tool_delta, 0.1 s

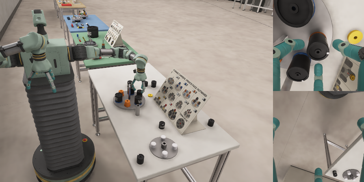R -462 545 926, 0 100 0, 93 0 37, 142, tips 0 -82 147, 71 41 147, -71 41 147. L 65 777 1317, 1 100 0, 51 0 86, 58, tips 0 37 146, 32 -19 146, -32 -19 147. Base. Camera 866, 3 52 86, 100 -5 0

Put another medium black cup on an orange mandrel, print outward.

Ri500500500m500500500 L533524485500500508501t500500500i500500500m500500500 B500500500
